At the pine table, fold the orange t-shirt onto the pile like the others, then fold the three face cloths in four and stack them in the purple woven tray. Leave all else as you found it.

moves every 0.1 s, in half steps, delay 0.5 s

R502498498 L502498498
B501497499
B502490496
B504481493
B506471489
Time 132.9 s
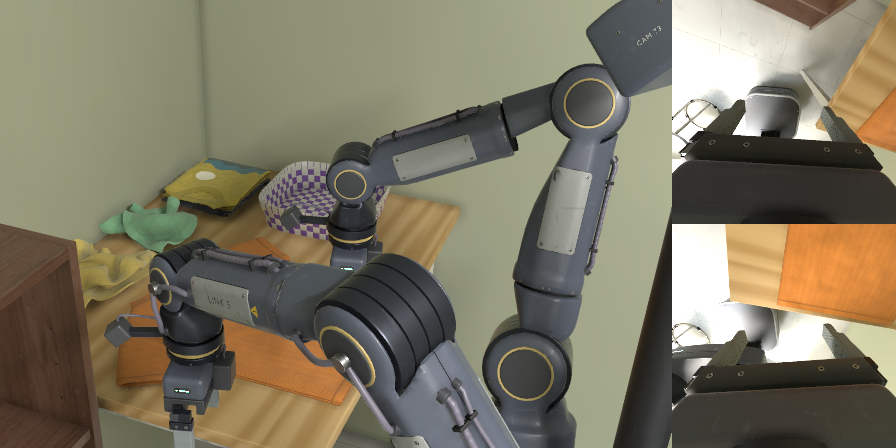C527 R510672509500600500508500600110e581582500 L464676449500600500508500600110e515593394

B508462485
B509455483
B511447480
B512443478
B512438476
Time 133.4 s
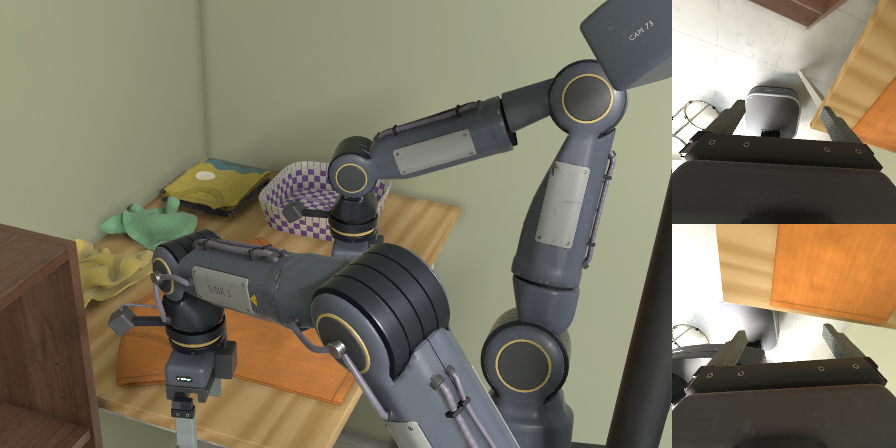C527 R510671516500600500510500600110e581582504 L464676456500600500510500600110e514593399

B513435475
B513433474
B513435475
B513436475
B512439476
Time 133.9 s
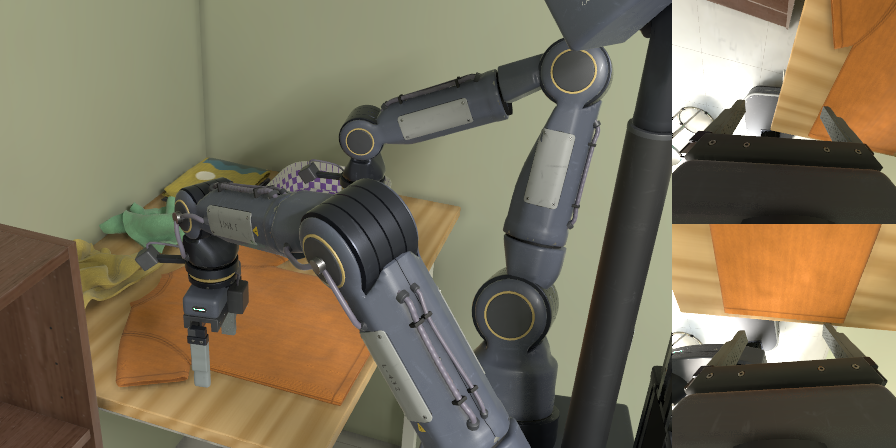C527 R514672549500600500517500599110e584582530 L464676493500600500517500599110e510593430

B511443478
B510449481
B509455483
B508464486
B506473489
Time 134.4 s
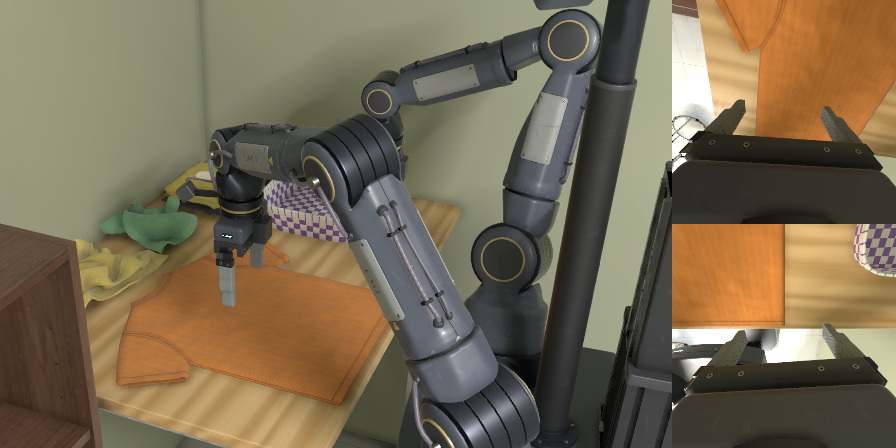C527 R524672591500600500527500596110e592582565 L468676541500600500527500596110e508593473

B504481493
B502492497
hold
hold
hold
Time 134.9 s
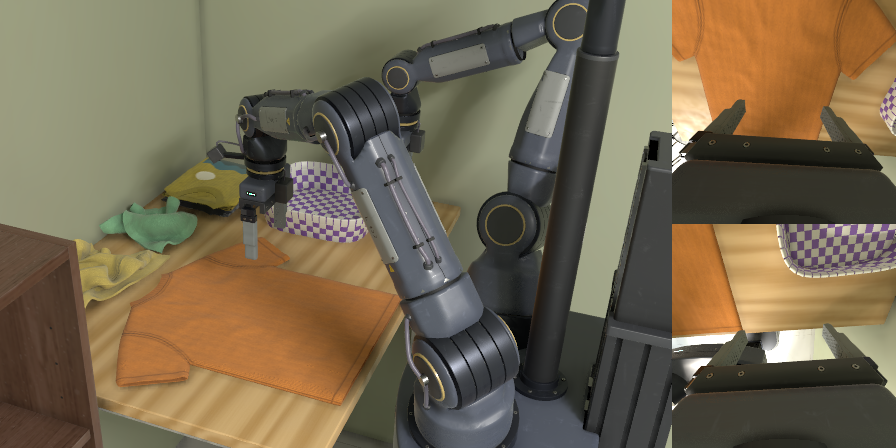C527 R533672620500600500533500594110e599582591 L474676573500600499533500594110e509593505

hold
R488500500500500500490 L510500497500500500490
R474502499500500500480 L520504495500500500480
R454506502 L534508496
R436508504500500500475 L548510494500500500470
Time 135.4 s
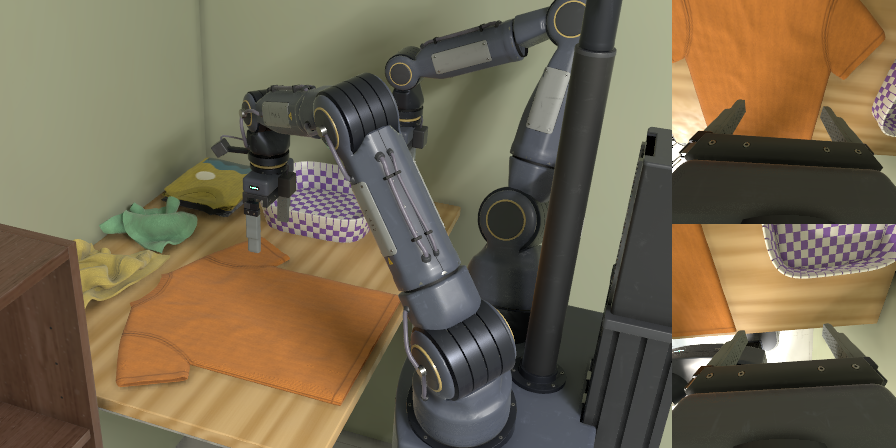C527 R534671623500600500534500594110e601582596 L475676577500600500534500594110e510593511

R420510506 L558512493
R410512508500500502490 L563516492502500500475
R408514506 L568520493
R410516504502500502490 L568520493500500500490
R416518503 L564520496
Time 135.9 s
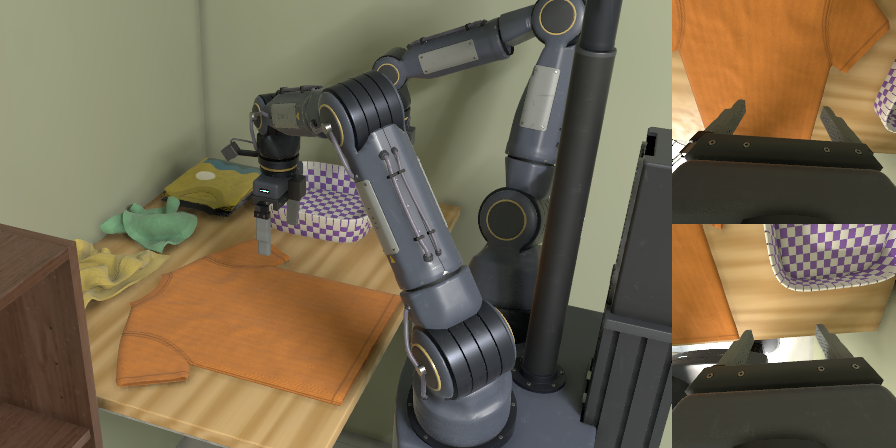C527 R528672624500600500534500594091e595582600 L479677577500600499534500594109e511592511

R426518502500500500496 L558520497500500500496
R435522498 L554524499
R441530496500500502496 L550526500500500500496
R443538493 L553532501
R443544493502500502495 L553536503500500500495
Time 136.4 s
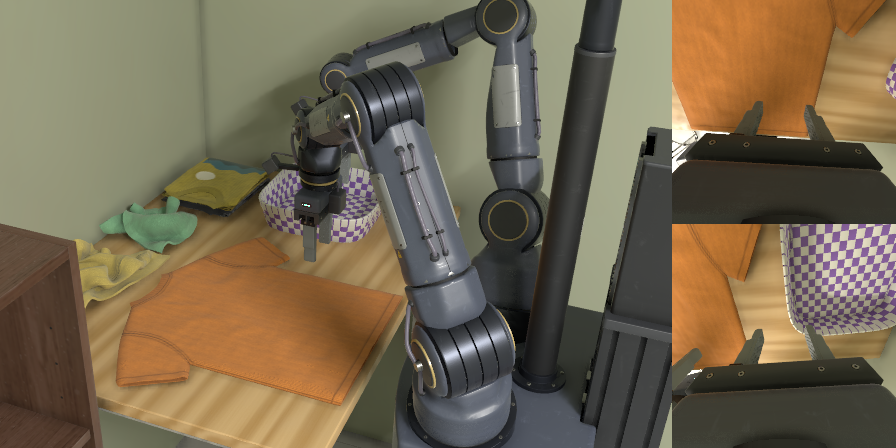C527 R502677626500600500534500594060e574586610 L498683576500600500534500594060e518588509

R445548493 L551538505
R447552493500500500496 L551538505502500500496
R448552491 L549538504
R452550490500500502496 L543536505500500500496
R461544493 L539532503
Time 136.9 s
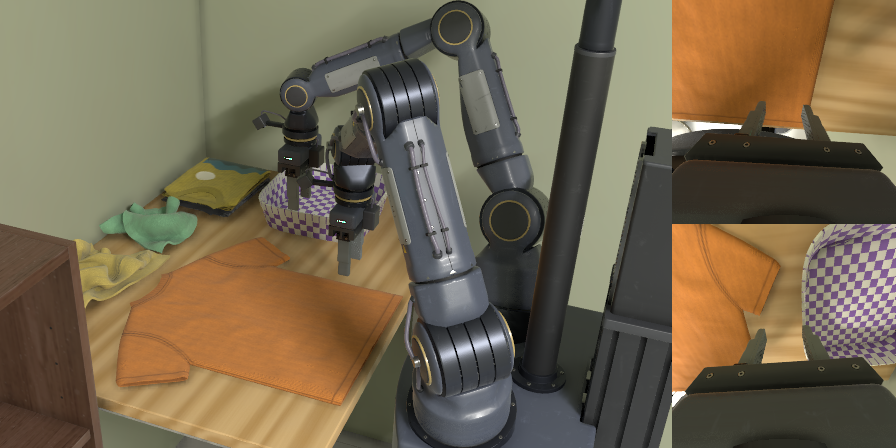C527 R484686626500600499534500594047e555592615 L512691576500600500534500594046e523588512

R469538494500500500495 L533528504500500500495
R477526495 L523520503
R485516496 L514510500
L508504499
hold
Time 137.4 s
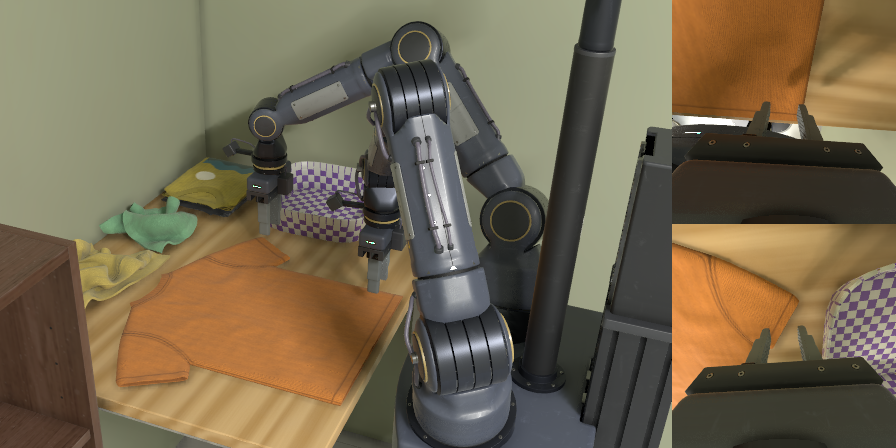C527 R471699624500600500534500594039e539602616 L524701578500600500534500594038e528590520

hold
hold
hold
hold
R501496496 L501498496
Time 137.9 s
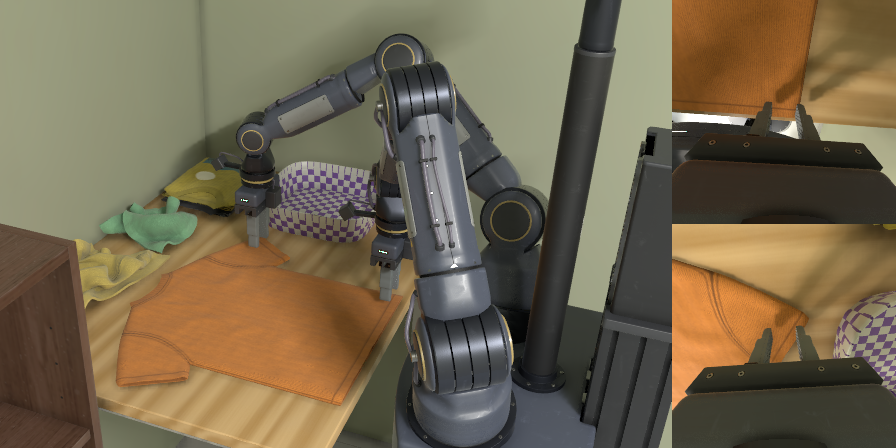C527 R465706623500600499534500594034e532608616 L529706579500600500534500594033e531592524

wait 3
R502502498 L502502498
R502512498 L502510498
R502518498 L500516498
R500518498 L500518498
R500512498 L502514498
R502506498 L502508498
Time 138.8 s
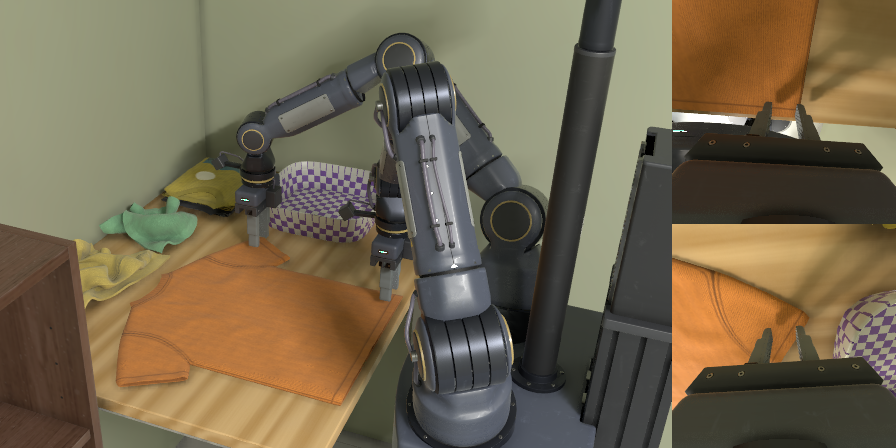C527 R465705623500600499534500594034e533607616 L529706579500600500534500594033e531591523

R502506498 L502504498
L502504498
hold
hold
R502504498
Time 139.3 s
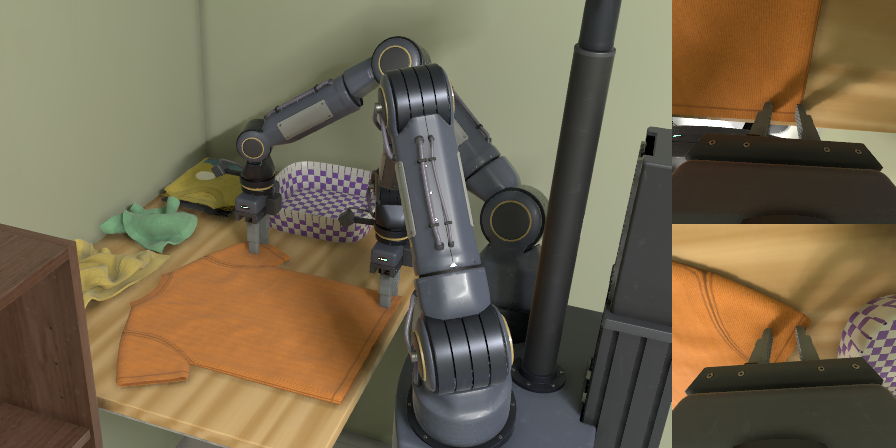C527 R465709623500600499534500594034e531609616 L529709579500600500534500594033e530593526

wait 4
R502504498500500500496 L502504498500500500496
hold
hold
hold
R502504498500500500497 L502502498502500498497
hold
R501504496500498500497 L499504496500500500497
R501504494 L499504494
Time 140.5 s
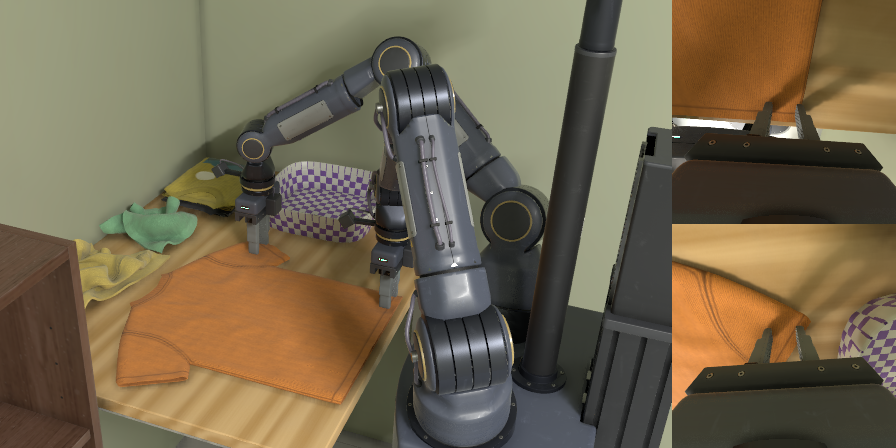C527 R465710623500600500534500594030e531609616 L529710579499600499534501594030e531593526

R501504492500500500495 L499504494500500500495
R499504490 L499502492
R499504490498500500495 L499504492502500500495
R499504490 L499504490
R501504490500500500493 L499504490500500500493
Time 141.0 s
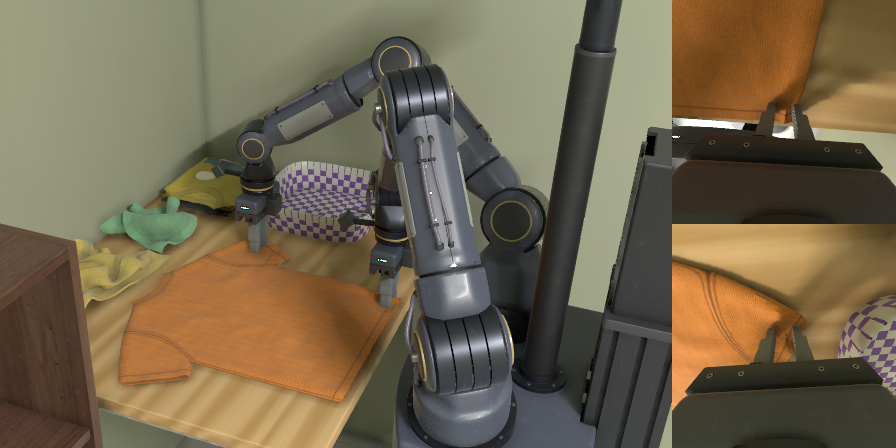C527 R465710623500600500534500594024e531609616 L529710579500600500534500594024e530593526

R501504490500500500493 L499502490498500500493
R501504490500500500495 L499504492
R498504488 L499504490
hold
hold
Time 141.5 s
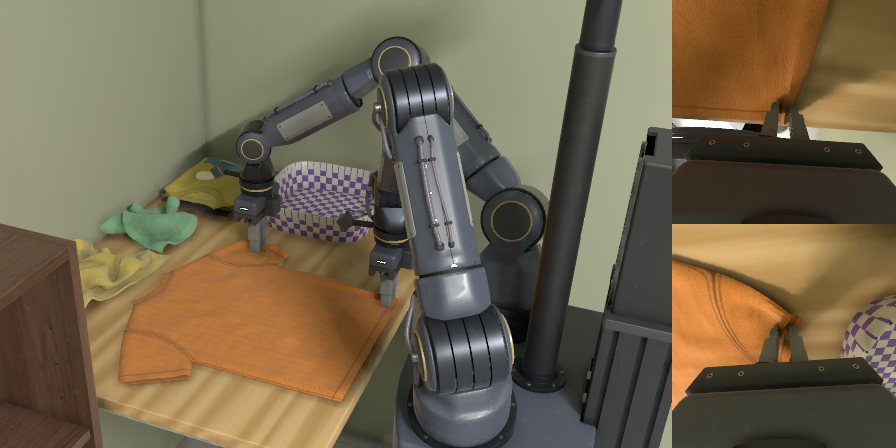C527 R464710622500600500534500594008e531609616 L529710577500600500534500594008e530593525

hold
hold
hold
hold
R501494494502498498500 L499500494504502499500
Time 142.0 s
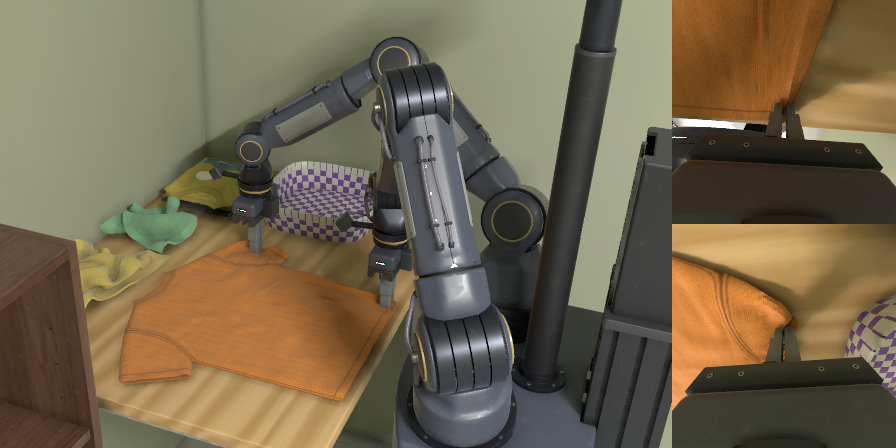C527 R464710620500600500534500594002e530609615 L528710576500600500534500594005e530592524

R501482492503498496500 L499496494508502497500
R499470490508500497500 L499494494510500497500
R498464488510500497500 L499492494510500497500
R498464484510500497500 L501490494512500496500
R493462481512500496500 L499488494513500494500
R490462473513500494500 L499488492513500494500
R489464465513500494500 L499488490516500496500
R489466459513500494500 L496490486516500496500
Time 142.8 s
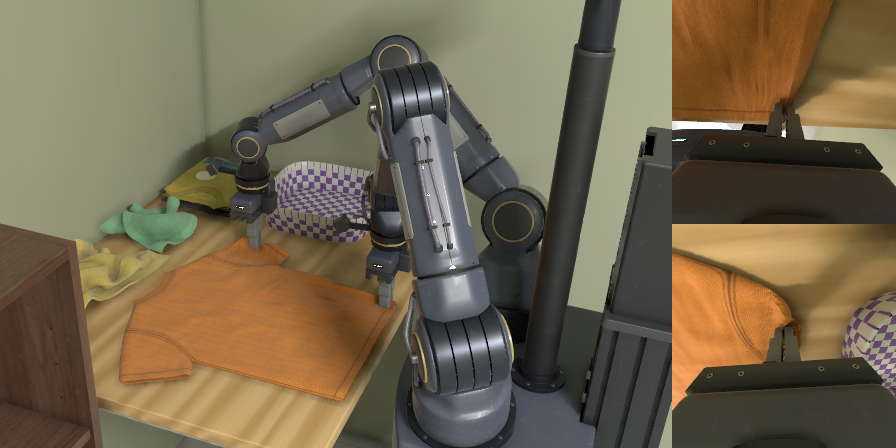C527 R464705619502600504534495594002e530607613 L528709575502600505534494594005e528591521

R484466454516500496500 L496490484515500494500
R481472448515500494500 L496492484515500494500
R480476442515500494500 L496492484517500494500
R480482438515500494500 L496494484517500492500
R479488434515500494500 L496494482517500494500
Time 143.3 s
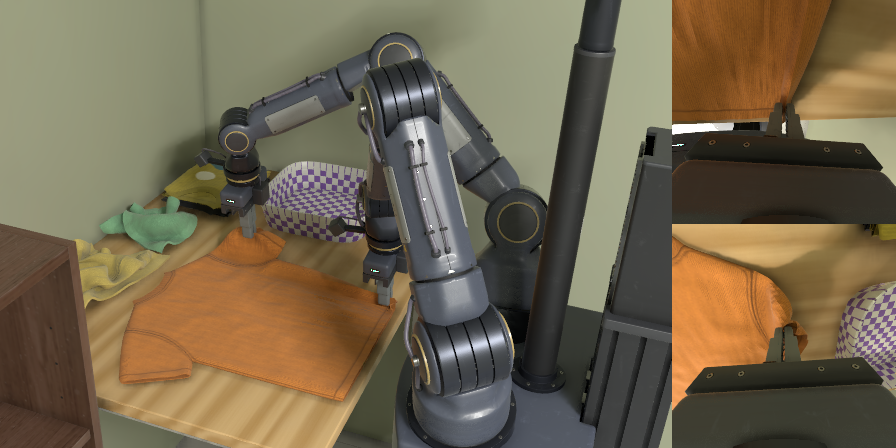C527 R461696612506599515533483593002e529604605 L527706573506598518534481592005e524588514

R477496434515500494500 L496498482517500494500
R478502436516500496500 L496498482517500494500
R480508438516500496500 L494500483517500494500
R482514442515500494500 L496500484517500494500
R483520448515500494500 L496502486515500494500
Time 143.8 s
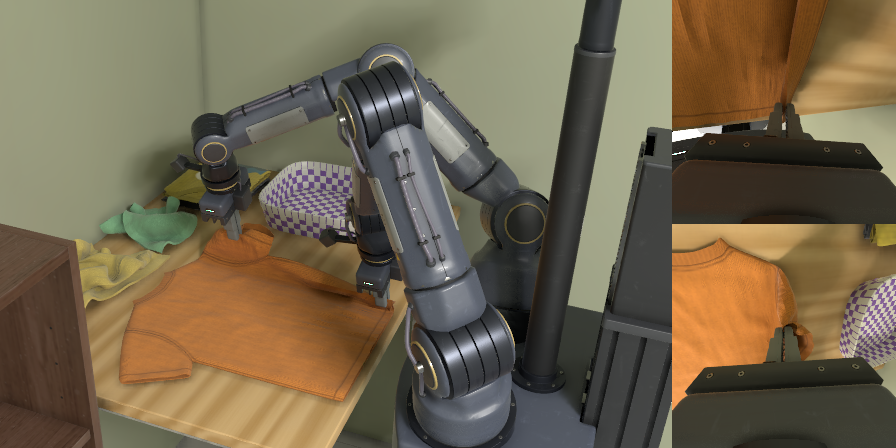C527 R456689597511595529532469589002e523604591 L526704570512594533532465588005e517587504

R484524454514498496500 L496504488515500494495
R487526461514498496500 L499504490515502494500
R489530465513500494500 L499504492515500494500
R492532473512500496500 L499506494514500496500
R495530480512500496500 L499506496514500496500
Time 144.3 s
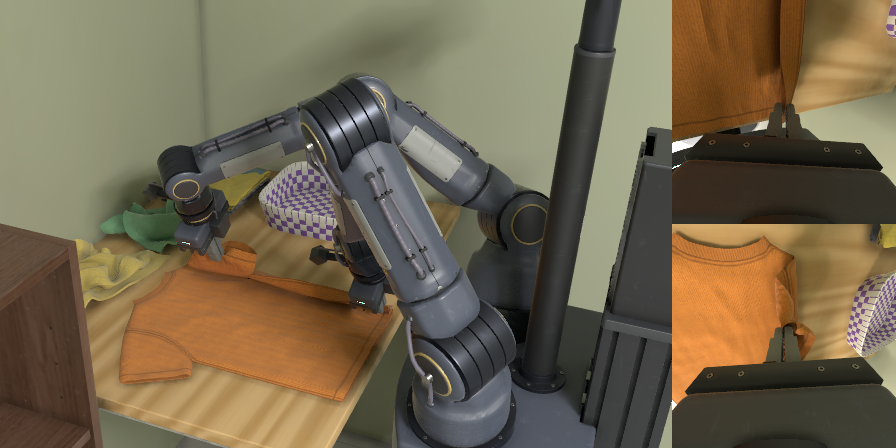C527 R450692581516589543530454584002e514612575 L524704565517586548529449581005e506589493

R496528486512500496500 L502506498511500494500
R497528490510500497500 L502504498511500494500
R501524496508500497500 L502504498510500497500
R502520498508500497500 L502504500508500497500
R502512500 L502502502506500499500
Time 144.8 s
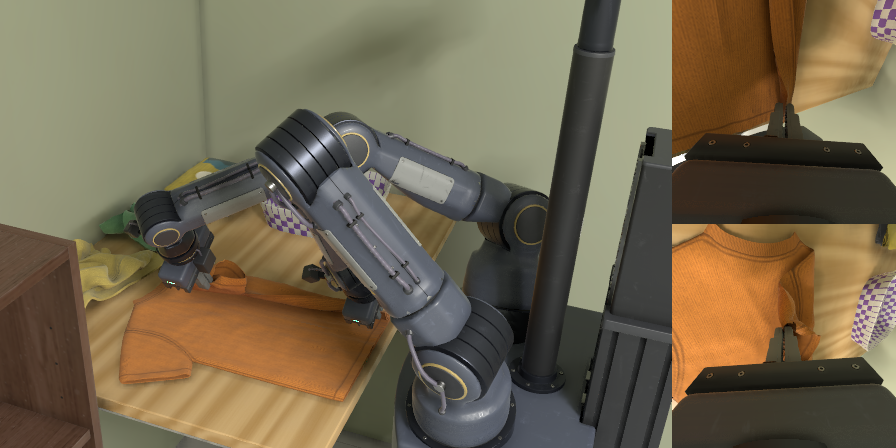C527 R447700571520582553528443578002e507625563 L523706563521578559527437573003e494597485

hold
hold
hold
hold
R502500502 L502500502
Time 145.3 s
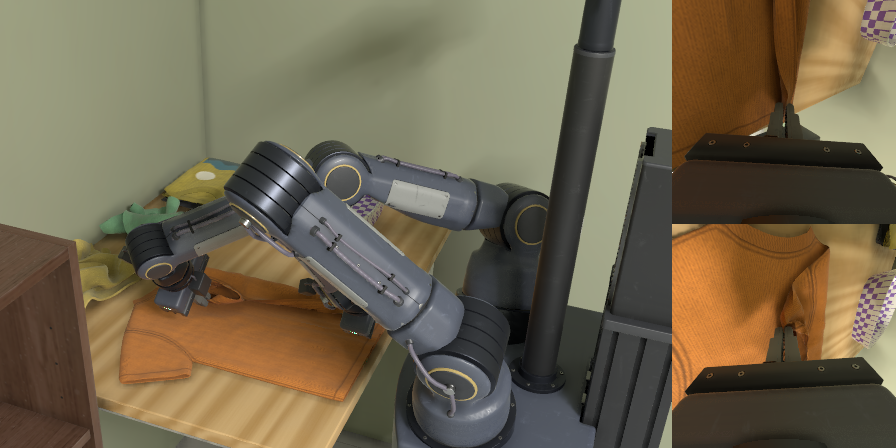C527 R446707569522577560526436572002e504636557 L523707562524571566524430567003e485605480

R502500504 L504500503
hold
hold
hold
hold
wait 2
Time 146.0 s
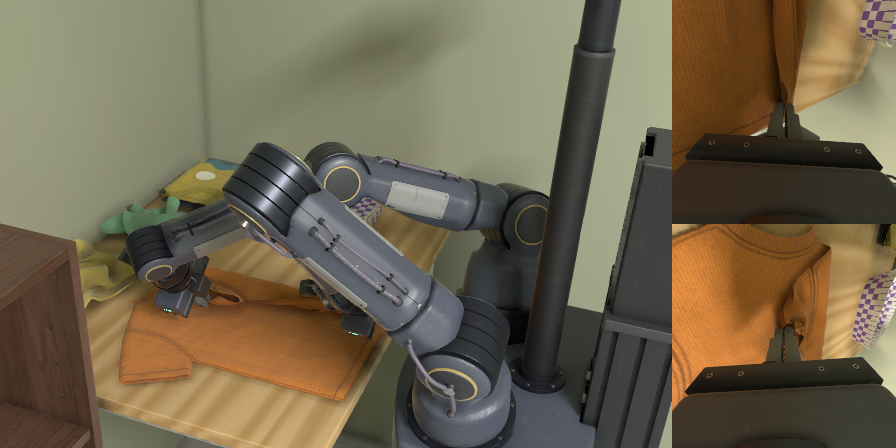C527 R446707569522577560526436572002e504636557 L523707562524571567524429566003e485606480

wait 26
R502496500500500500510 L502498500500500500510
R502496500500500500509 L500496500500500500507
R502494500 L500496500
R502494500502500502514 L502494500500500500509
R502494498 L502494498
R500494498500500502506 L499496496500500500508
R499496496 L499498494
R499498490 L499498492498500500510
R498498484498500500500 L496498486496500501500
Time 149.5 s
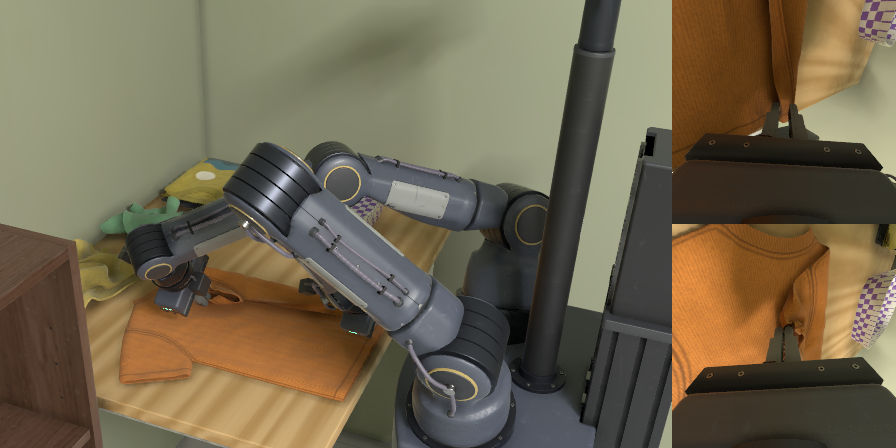C527 R446706569522577560526436572009e504636557 L523706562524571567524429566010e485605479

R495498480496500501504 L495498480494500501500
R493498479496500501500 L495500476494500503500
R493496475494500503504 L493498475494500503506
R492492469491500505500 L490494469490500503500
R489486465487500506504 L487488461485500506504
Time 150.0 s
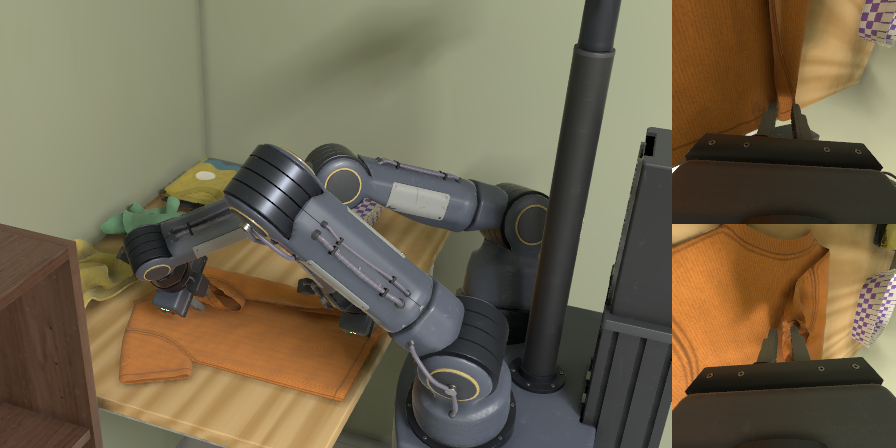C527 R445706568522577560526436572018e504636556 L523706561524571566524430567020e486605477

R487482459481500507500 L484482456479500509500
R487480459477500509504 L484478456479500509504
R490480467479500509500 L489480463483500506500
R493484477485500506500 L492486473486500504500
R496492488492500503500 L496494486492500503500
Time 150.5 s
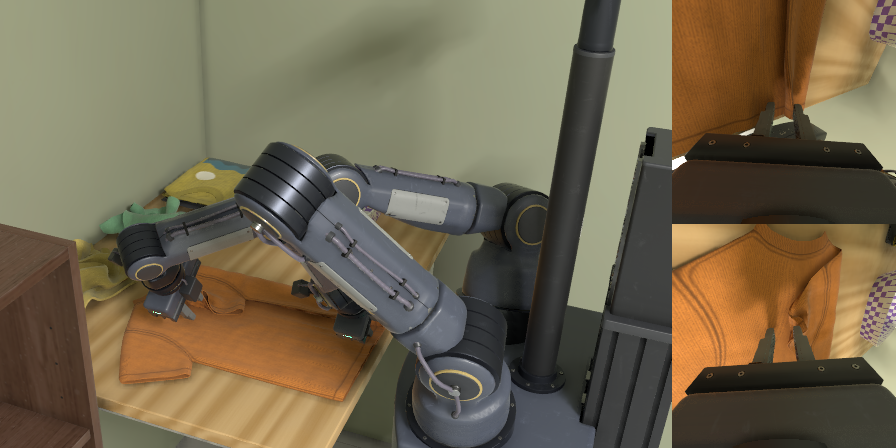C527 R443705561520580556528440575026e503640553 L520705554523575562525434571026e490601470

hold
hold
L502498502
R502498504498500500493 L502498502498500500493
R505498509496500502500 L503498508496500501500
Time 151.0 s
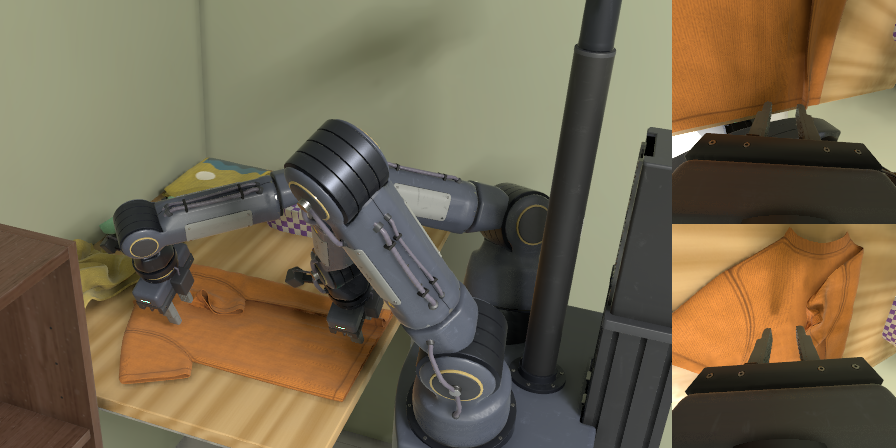C527 R439700551515590541531456584034e504638554 L516700543517586548529449581034e504591463

R509498519494500503486 L506500515494502503486
R511496535490500503500 L511500525489502506500
R514498547486500504485 L516500532483500506481
R519496556485500506500e517440572 L519500540479500507500
R522496558483500508495 L520500542475500509495
R520496558481500509500 L518500544475500509500
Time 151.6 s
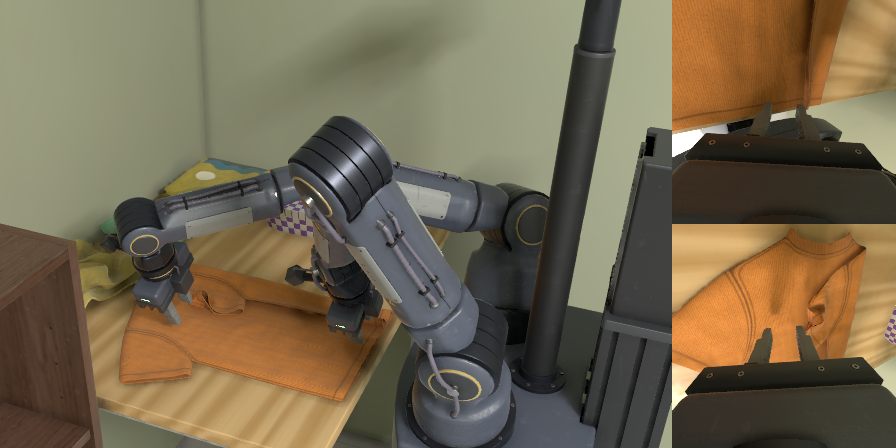C527 R439700551514591539531458585034e504635555 L516700543517587546529451582034e505590465

R519496554481500507492 L518500542477500509493
R516496546483500506500 L517502534479500509500
R513498537483500506500 L514502526481500509500
R509506525484500504500 L511506519483500508500
R509514519484500504500 L508512515485500506500
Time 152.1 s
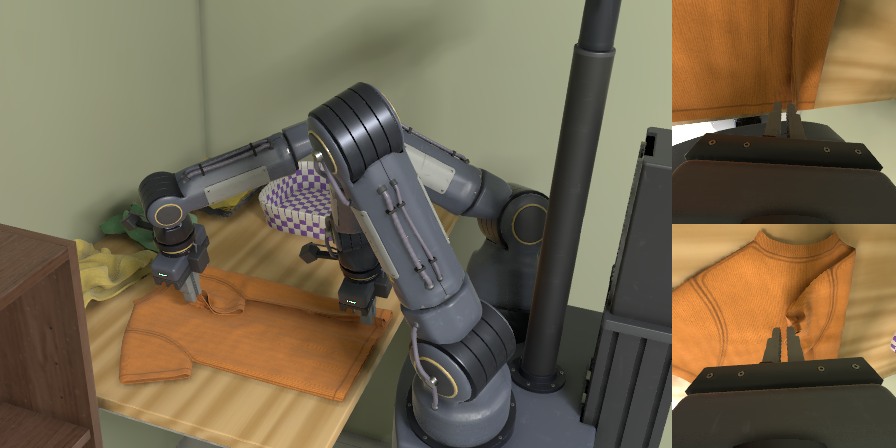C527 R443700564509596527533471590008e509620571 L520700552512595530532468589007e510586483

R508524513487500506500 L506520511487500506500
R506528511487500506500 L505524509487500506500
R505526507490500503500 L505520505488500504500
R503518506492500503500 L502514504494500503500
R499510496 L502508498
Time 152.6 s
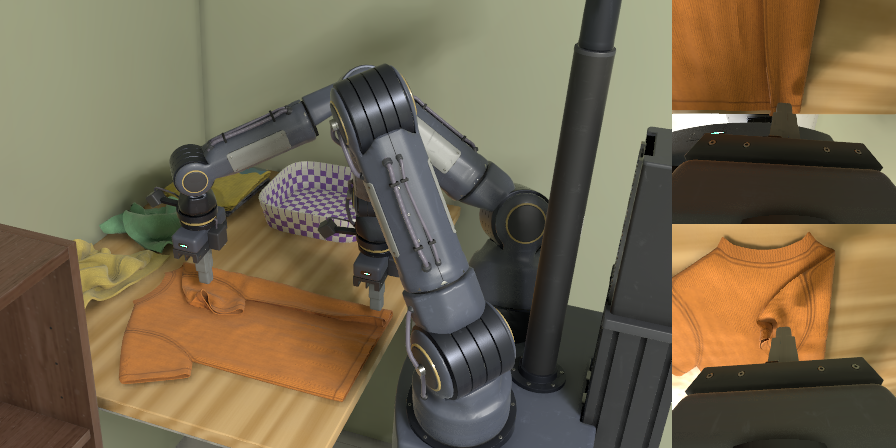C527 R446700575504599511534488593000e515612587 L523701561504599511534489593000e515586501

R496502488 L499502494500500500500
R493500477 L496500486
R490498471 L493500481
R487498463 L493500475e488498481
R484498458 L492498473
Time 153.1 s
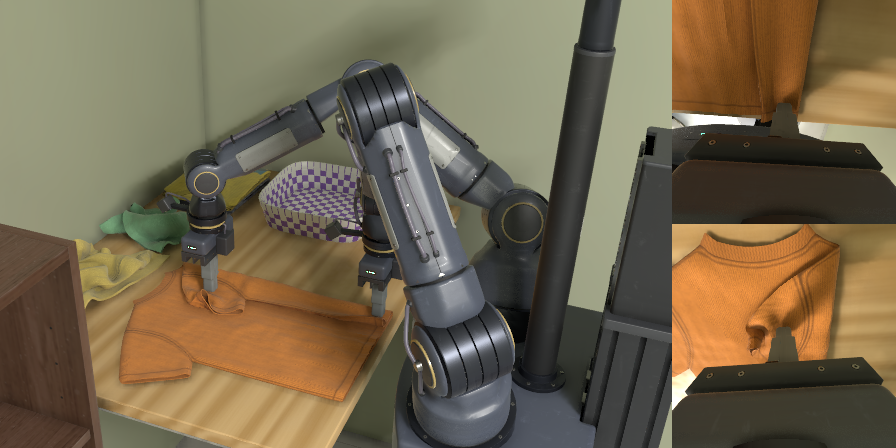C527 R448707578500600500534500594000e516613594 L524707563500600500534500594000e517590512

R484500454 L490498469
R484498454 L490500467
R484498452 L487500465
R484500456 L490498467
R490500473 L493498479
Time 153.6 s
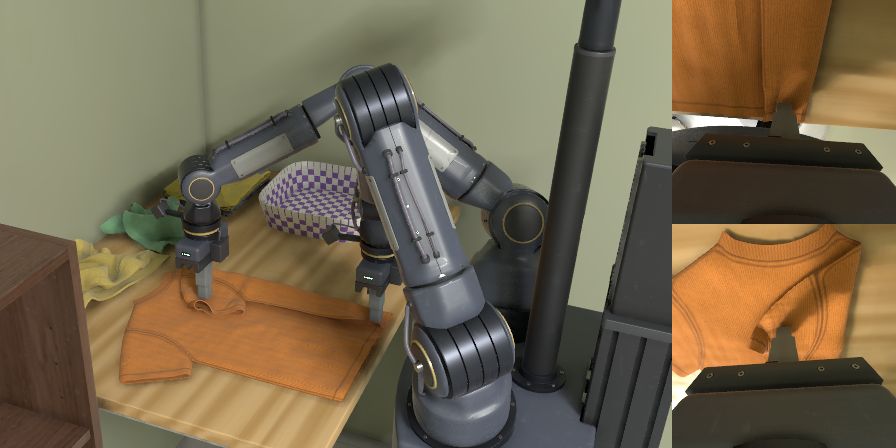C527 R445707572500600499534501594000e514615591 L523707560500600500534500594000e516589509

R499498492
hold
R502498500
hold
hold
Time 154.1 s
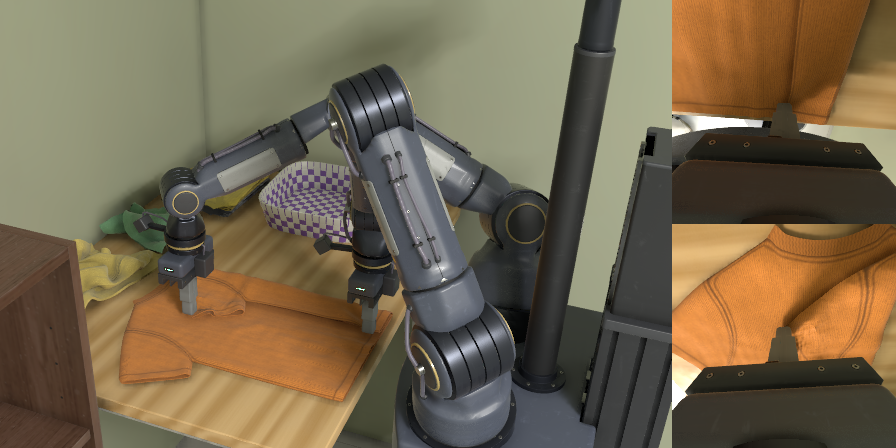C527 R440707560500600500534500594000e509619582 L519707551500600500534500594000e515587502

L502500500
R502498498
hold
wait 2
R493494479502500502511 L495494478500500500511
R486490457502500504523 L486488457500500502523
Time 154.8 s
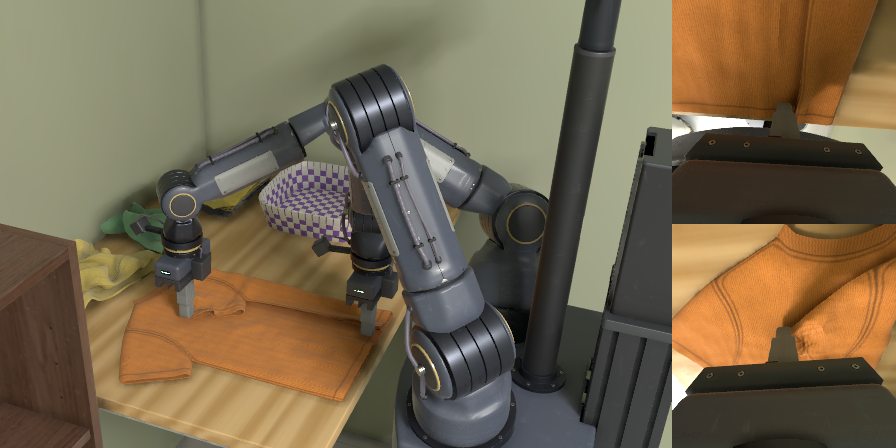C527 R440707558500600500534500594000e509620582 L519707550500600500534500594000e514587502

R485484444503500506500 L481484444
R485480444503500506534 L478482442500500500530
R485482444503500506500 L479484444
R485488445503500508500 L479486446
R485494447503500508500 L481494448
R483500446501500508500 L483502448
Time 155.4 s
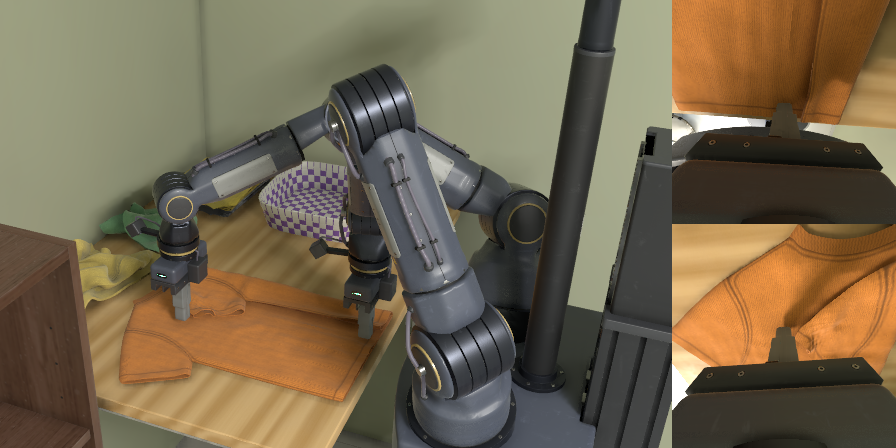C527 R438706554499600501534500594000e508620578 L518706545500600500534500594004e515586497

R483504444501500510500 L483506450
R485506445503500510500 L484506452
R485508449503500508500 L484508454
R486508455503500508500 L487508459
R490506467 L490506471
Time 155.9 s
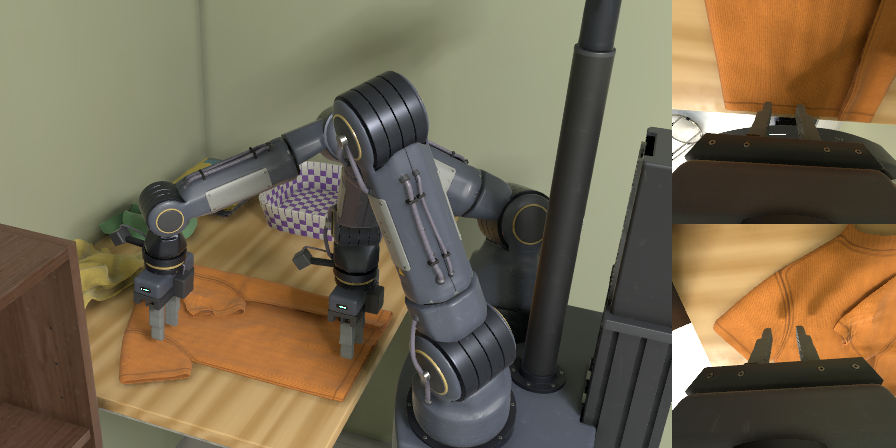C527 R434703538493600503534499594034e507623566 L512703530500600500534500594034e517583481

R495502480501500504500 L495504480
R499500492
hold
L500498502
hold
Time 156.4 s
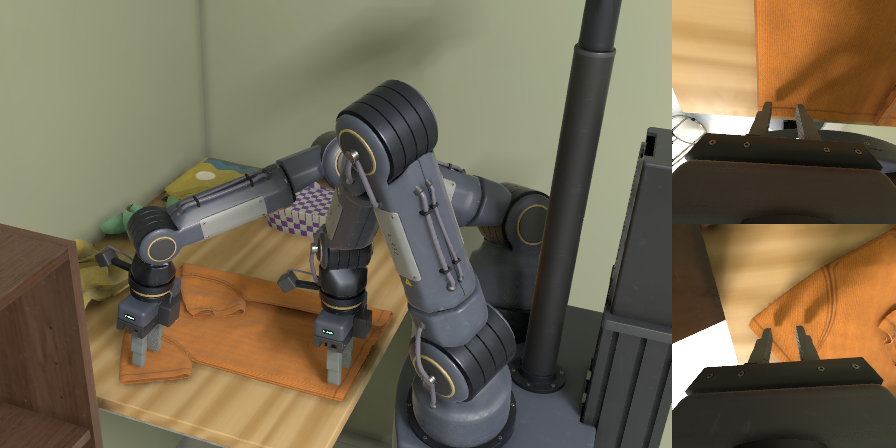C527 R429705524485599506534500594034e506630555 L507705517500600500534500594034e518583473

hold
hold
hold
hold
hold
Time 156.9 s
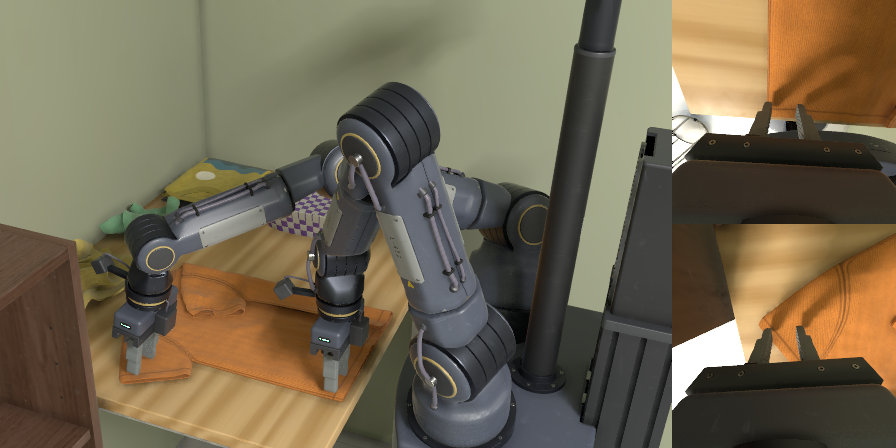C527 R428706521484598506534500594034e506632552 L506706514500600500534500594034e518583471

R502502502 L502504500
R502512502 L502512500
R500520500 L502518500
R500518498 L502518502
R500512500 L502512502
R502508500 L502506502
L502504500
hold
R502506502
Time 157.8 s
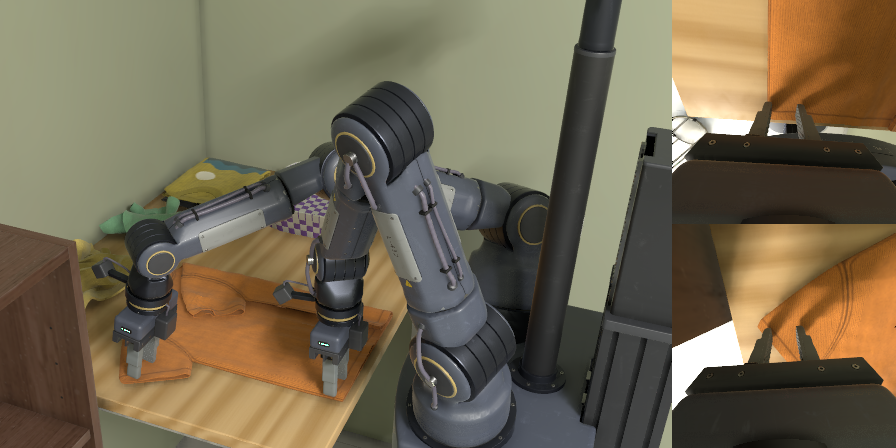C527 R428709521484599506534500594034e506633552 L506708514500600500534500594034e516583474

L502502500
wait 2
R502506502502500500495 L504502501498500500495
R502506504 L504502503
R505506505500500500490 L505502505500500500490
R505504507 L505502505
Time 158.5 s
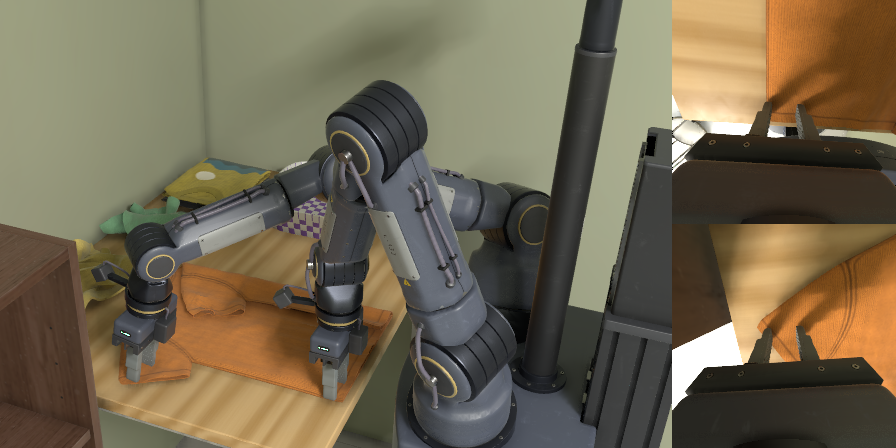C527 R428709521484598506534500594034e505634552 L506710514500600500534500594034e515584475

R505504509502500500490 L505502505500500500490
R505506509502498500495 L505502505
R507506509500500500490 L505502507498500500493
R507504509 L505502507
R507506509502500500490 L505502507500500500493
R506506511502500500493 L505502509500502500493
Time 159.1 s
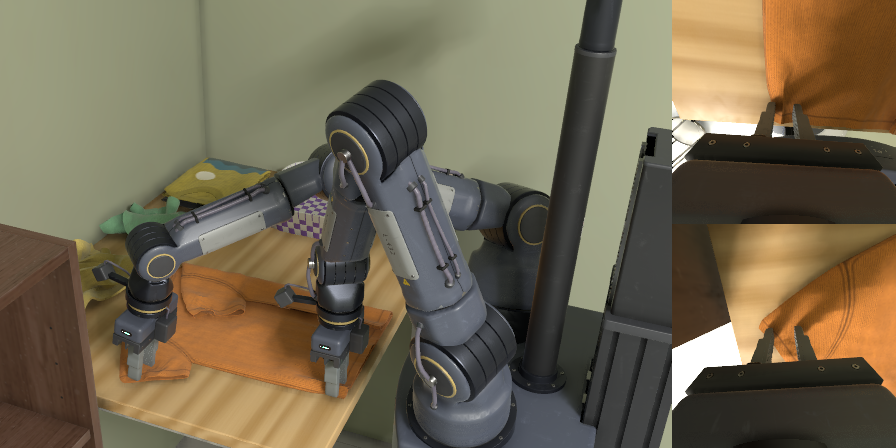C527 R428709522484598506534500594024e506633553 L506710515500600500534500594024e515584476

R506506511502500498493 L505502507
R505506507500500498495 L503502506500500500500
L502502504
R504504503
hold
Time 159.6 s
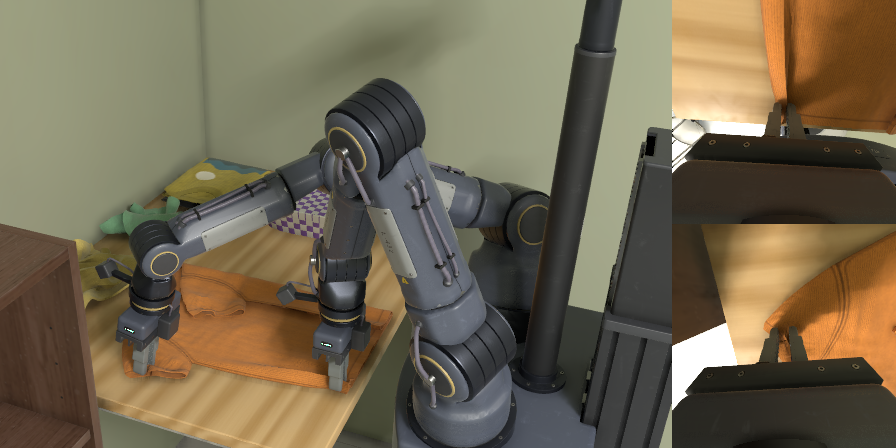C527 R428709523483598506534500594014e506631554 L507710517500600500534500594005e515584477

R504506503
hold
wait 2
R504494503 L502500504
R507482505502500498500 L502496504
R507472507500500498500 L504492503
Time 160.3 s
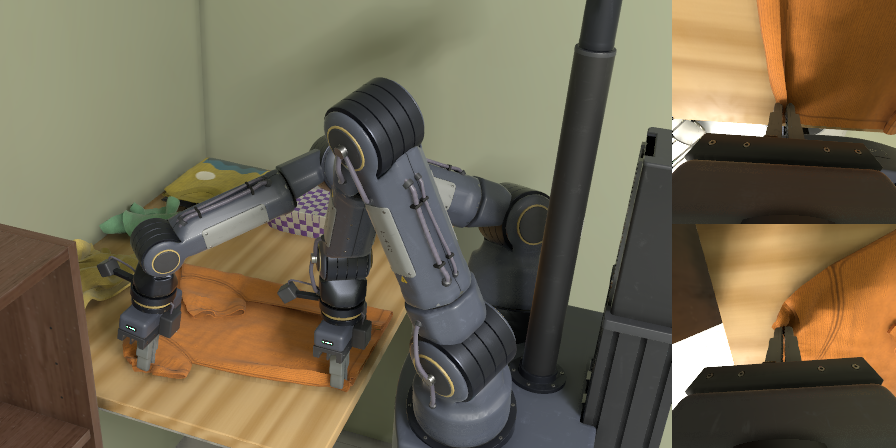C527 R429709524483598506534500594003e506630555 L507710518500600500534500594005e515584478

R505466507500500498500 L504488503
R506462513499500496500 L503488506
R511462519 L503488506
R512462527498500498500 L505488507
R514460532498500496500 L507488509
R517464538 L506490513
R518466542499500496500 L506490515
